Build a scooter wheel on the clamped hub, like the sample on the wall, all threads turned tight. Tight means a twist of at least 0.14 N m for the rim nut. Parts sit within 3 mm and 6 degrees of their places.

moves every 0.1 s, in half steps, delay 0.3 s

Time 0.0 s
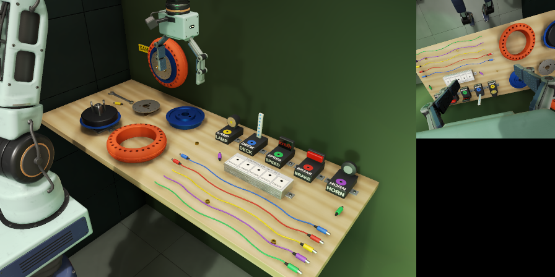C533 R480602490500600500423500564138e416524429

hold
B504503500
B514509500
B527517500
B538525500
B544528500
B542527500
B535523500
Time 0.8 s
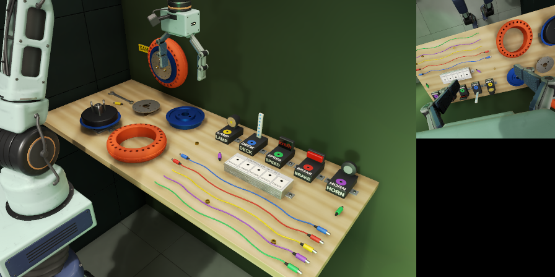C533 R481602501500600500423500564138e418524441

B524516499
B510507500
hold
hold
hold
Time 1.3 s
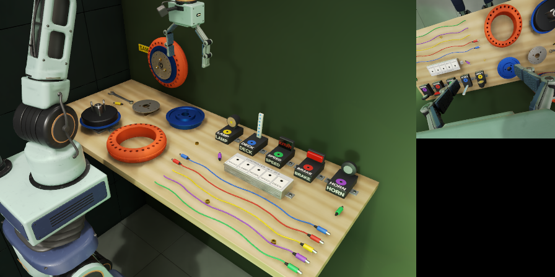C533 R483603521500600499423501564138e420524461

hold
hold
hold
R488520492500500500460
R475540486500500500460
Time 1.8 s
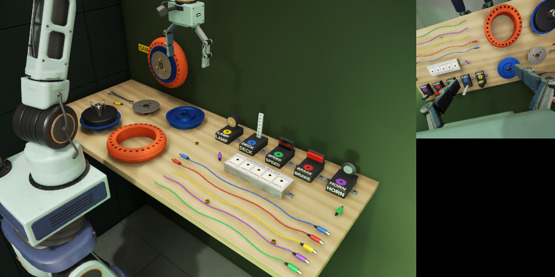C533 R483602520500600500423500564138e420524460

R462558479500500500460
R455570475500500500460
R450580473500500500460
R448582470500502500460
R446584470500502500471
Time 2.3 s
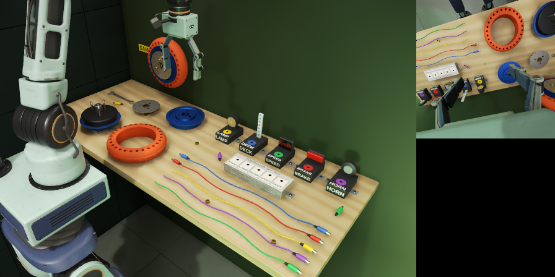C533 R474617516500600500423500564098e417522455

R447584468
R446584470
R450584471
R453590474
R462590479499502502500
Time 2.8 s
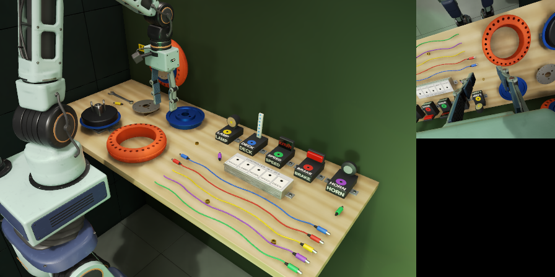C533 R461637508501600500424500565062e413520451

R473584484
R484574491
R495554496
R501536498
R500518500
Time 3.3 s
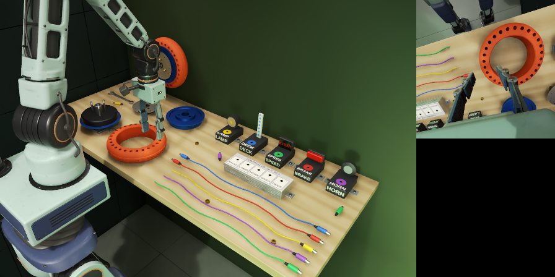C533 R452661503500600499424500565062e416523460

hold
R500500500
hold
hold
R500502500
R500506500
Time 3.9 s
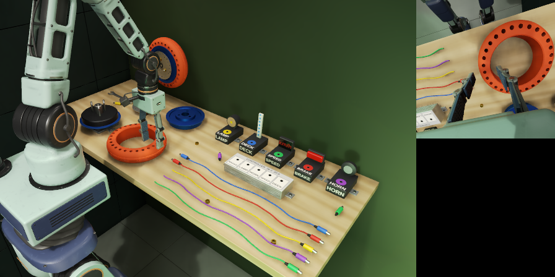C533 R452666503500600500424500565062e418525464

R500510500
R500512500
R500510500
R500510500
R500510500
R500510500
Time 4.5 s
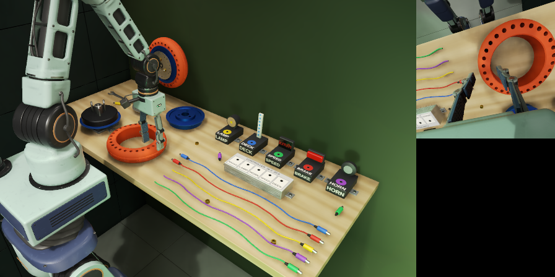C533 R452668503500600500424500565062e419526466

R498510499
R498510499
R500510500
R500510500
R500508500
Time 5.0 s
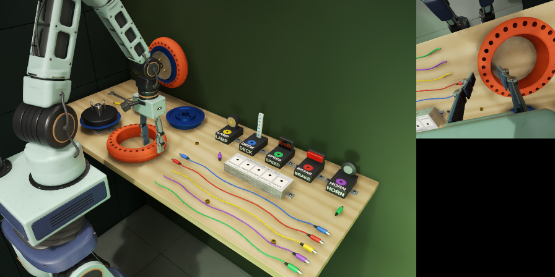C533 R452671503500600500424500565062e420527468

hold
hold
R500500500500500500460
R500500500500500500460
R500500500500500500460
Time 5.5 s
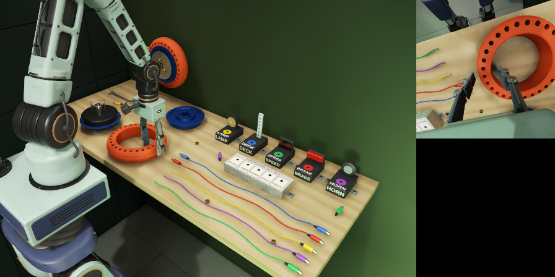C533 R452673503500600500424500565062e421528469

R500500500500500500460
R500500500500500500460
R500500500500500500490
R500500500500500500490
R500500500500500500490
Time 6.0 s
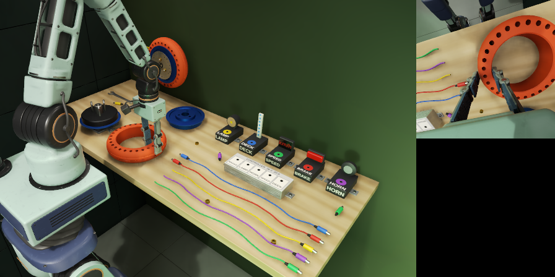C533 R452673503500600500424500565037e421528469

hold
hold
R500478500
R500454500
R498426501
R498408501
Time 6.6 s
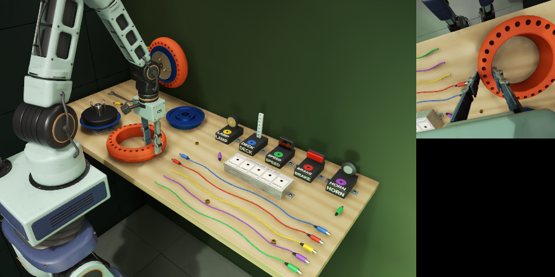C533 R452671503500600499424501565037e420527468

R493400508
R482406518
R460428536
R440454556
R429478565
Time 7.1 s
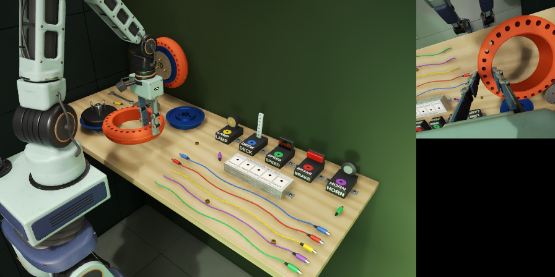C533 R450649504501600499424501565037e412520452

R427492566503500503500
R426496568
R426496570
R426496568
R426498568e480514540
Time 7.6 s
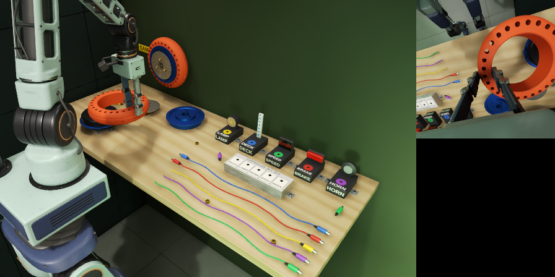C533 R432643521502600499425502566037e408521456

R427504566
R432516562
R449536546
R471550527
R487548511
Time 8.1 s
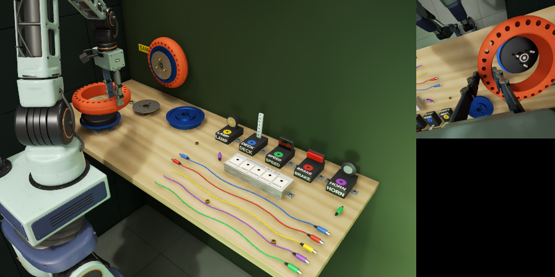C533 R412645540502600498424502565037e402526469

R497534503
R501516498
R502502499
hold
hold
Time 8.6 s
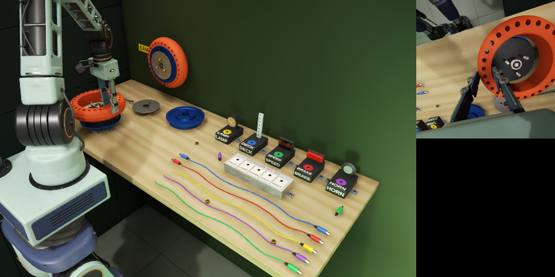C533 R408656544501600499424502565037e401530477

R500496500503500503500
hold
R498496499503500505500
hold
hold
R500494500503500503500
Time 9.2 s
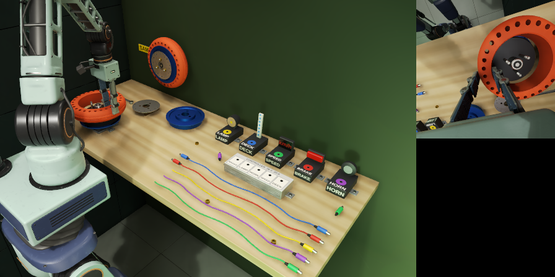C533 R408656544500600500424501565037e401530477

hold
R501496496
R504498495
R504500495
R501502496
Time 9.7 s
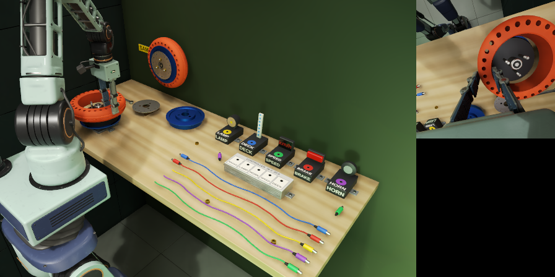C533 R409656543500600500424500565037e401530476

R500504500
R500504500
R500506500
R498506499
R498506499
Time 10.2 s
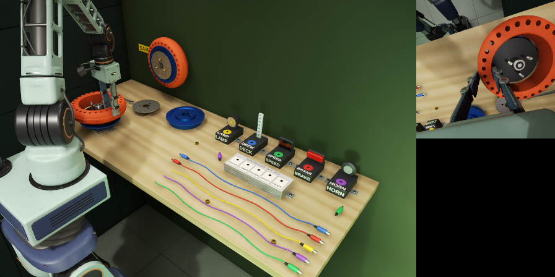C533 R409658543500600500424500565037e402530477

R500506500
R500506500
R500504500
R498504499
R501506498
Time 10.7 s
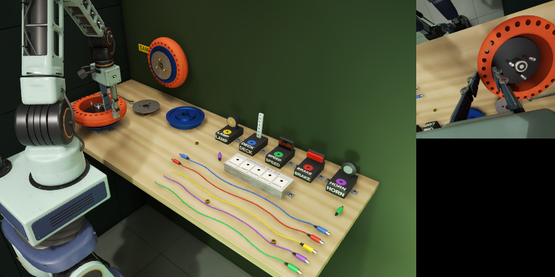C533 R409661543500600500424500565037e402531479

R501506498
R500506500
R498506501
R498506499
R501504498
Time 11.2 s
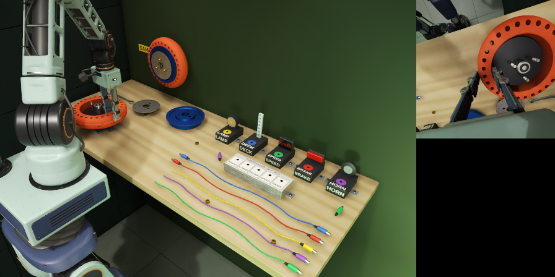C533 R409664543500600500424500565037e402532480

hold
R500496500
hold
hold
hold
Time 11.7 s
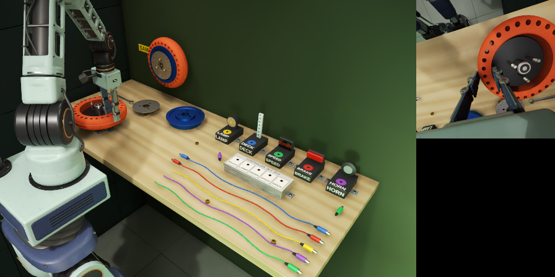C533 R409664543500600500424500565037e402532481

hold
hold
R501500498500500500517
hold
hold
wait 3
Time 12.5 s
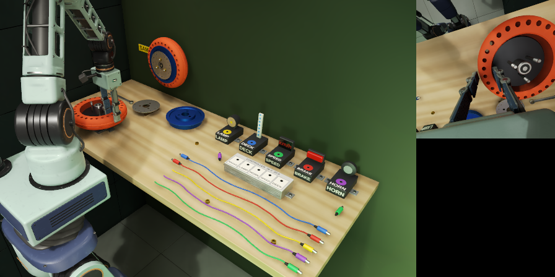C533 R409664543500600500424500565052e402532481

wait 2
R500476500500498500540
R504448501500498500540
R523432507500496500540
R546432515500494500533
R573456527500494500500
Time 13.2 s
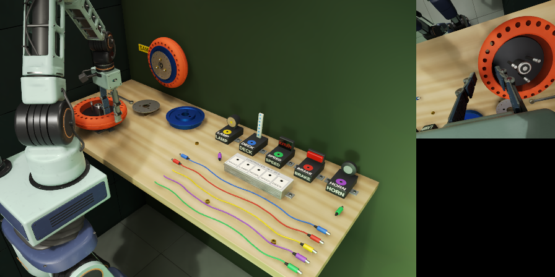C533 R409661543500600500424500565058e402530477

R592486533500492500500
R602508536500490500500
R602516536500490500500
R600522535501490498500
R602526536501490498500
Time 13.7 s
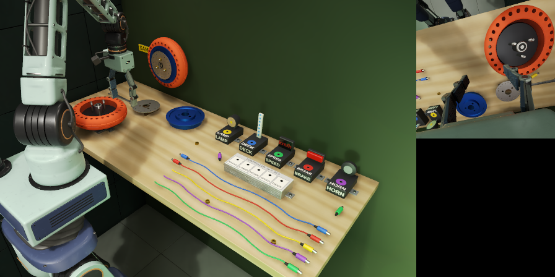C533 R427649549500600500420499560096e410531479

R600528535501492498500
R600528535502492501500
R598528535502490501500
R597532532501492498500
R583540528501494498500
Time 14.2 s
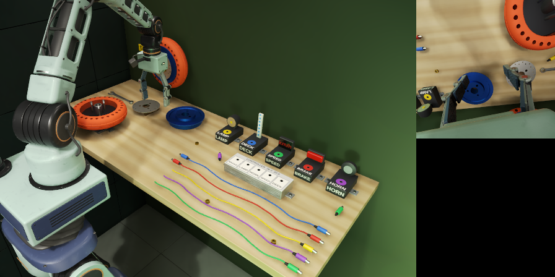C533 R454656558500600500415500552096e424543490

R562544522502496499500
R537542515
R515534506
R501518502
R498506499
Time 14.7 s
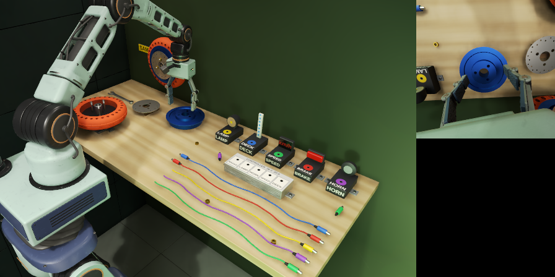C533 R476666565499600500412499547096e436558498

hold
hold
hold
hold
R500504500
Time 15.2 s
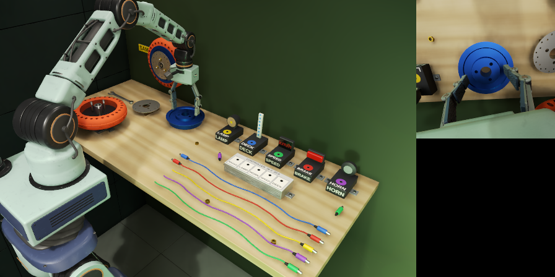C533 R477669566500600500412500547096e437559499

R500508500
R500510500
R498510499
R498510499
R498510499
R500510500
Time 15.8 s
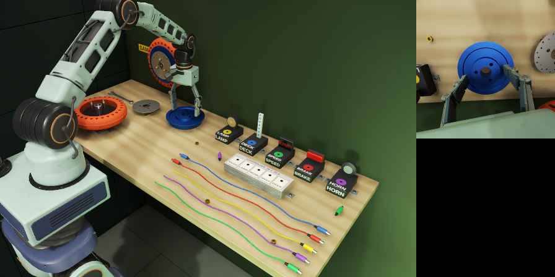C533 R477671566500600501412500547096e437559499

R500508500
R500506500
hold
hold
R500498500500500500460
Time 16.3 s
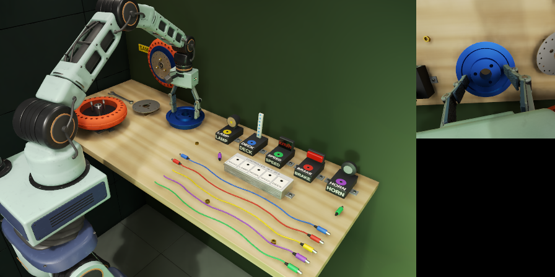C533 R477673566500600501412500547096e437560500

R500498500500500500460
R500500500500500500460
R500500500500500500460
R500500500500500500490
R500500500500500500490
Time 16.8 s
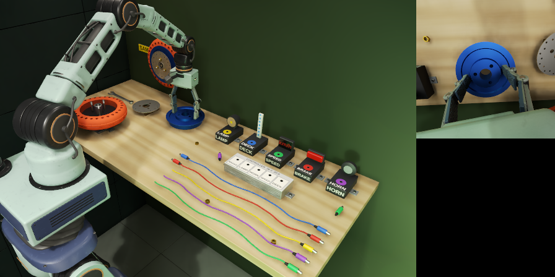C533 R477673566500600501412500547079e437560500

R500500500500500500490
hold
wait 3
R484482499
R468460497
R451434496500504500500
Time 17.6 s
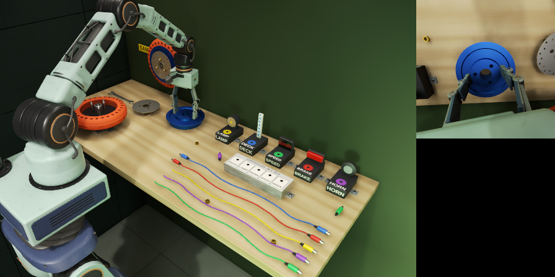C533 R477673566500600501412500547078e437560500

R443420494500508500500
R438416492500510500500
R434414491498512499500
R424420490498516501500
R415432492499516502500
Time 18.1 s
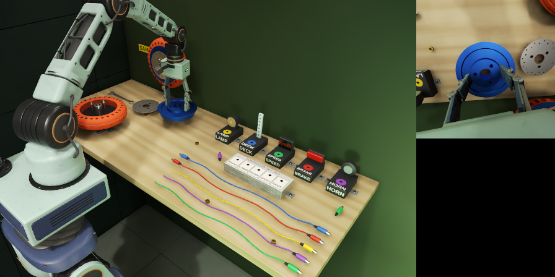C533 R464657564500600501414500551078e428548494

R405454491500516500500
R397474489500518500500
R393490488498518501500
R393496488498518501500
R393500488500516500500
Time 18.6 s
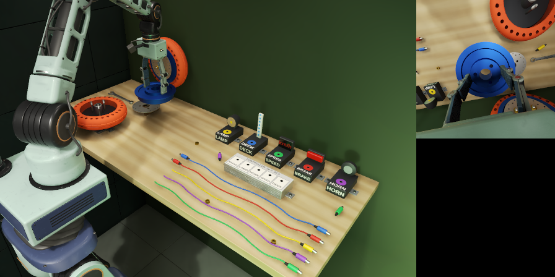C533 R443642562500600501422500563078e414536485

R393500488500516500500
R393500488499516502500
R395500490499514502500
R405504491500512500500
R421508492500508500500e464500496
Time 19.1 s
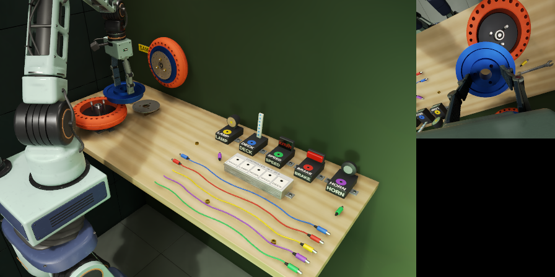C533 R413642559501600500434500575078e402532481

R446518493499504502500
R472520496
R490512499
R498502499
R500498500
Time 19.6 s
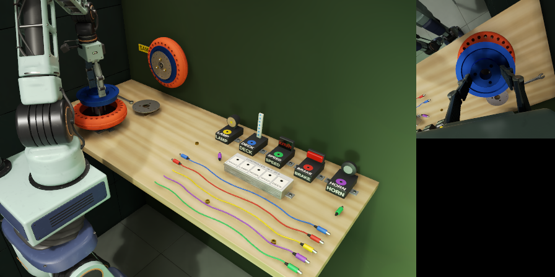C533 R392645557501600500440500580078e394533480

hold
hold
R500498500500502500500
R502500501
R502502501
R502504501
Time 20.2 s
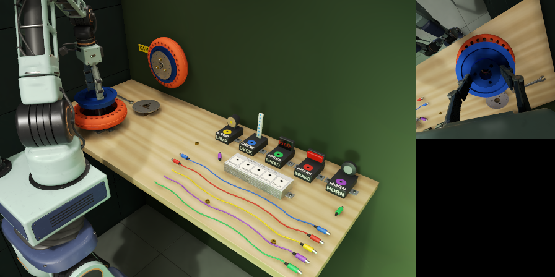C533 R392647557500600500440500580078e394533481

R502506501
R500508500
R500510500
R500510500
R500510500
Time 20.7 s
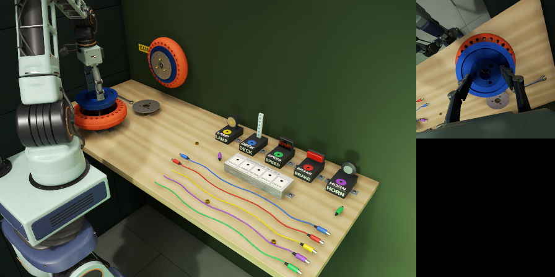C533 R392648557500600500441500580078e394534482

R500508500
R501508498
R501510498
R500510500
R500510500
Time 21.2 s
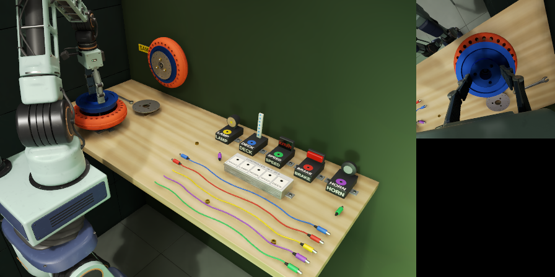C533 R392651558500600500441500580078e394535483

R500508500
R500510500
R500510500
R500508500
R500508500
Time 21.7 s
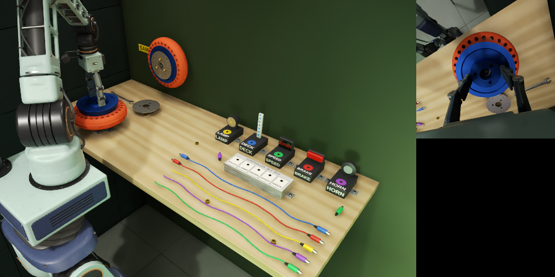C533 R392655557500600500441500580078e393536484

R500508500
R500510500
R500510500
R500510500
R500508500
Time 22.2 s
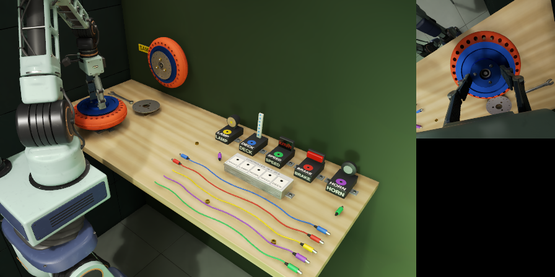C533 R392657558500600500441500580078e393537486

R500498500
hold
hold
hold
hold
